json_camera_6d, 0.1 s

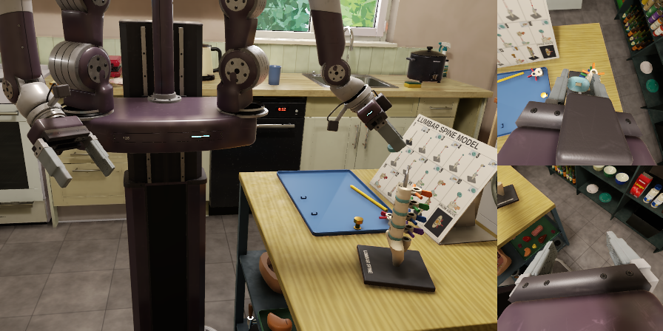R -308 14 817, 62 77 -18, -46 18 -87, 94. L 353 -58 1023, 69 71 15, -17 35 -92, 43. Base. Camera 627, 4 -93 -36
{"right": {"position": [-0.308, 0.014, 0.817], "rotation": [0.634, -0.618, -0.465, -0.464, 0.176, -0.868], "gripper": 0.094}, "left": {"position": [0.353, -0.058, 1.023], "rotation": [0.709, -0.606, -0.361, -0.166, 0.354, -0.920], "gripper": 0.043}, "base": [0.000, 0.000, 0.000]}

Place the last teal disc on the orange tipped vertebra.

{"right": {"position": [-0.309, 0.014, 0.817], "rotation": [0.634, -0.618, -0.464, -0.464, 0.175, -0.868], "gripper": 0.094}, "left": {"position": [0.355, -0.055, 1.014], "rotation": [0.817, -0.503, -0.283, -0.097, 0.363, -0.927], "gripper": 0.033}, "base": [0.000, 0.000, 0.000]}
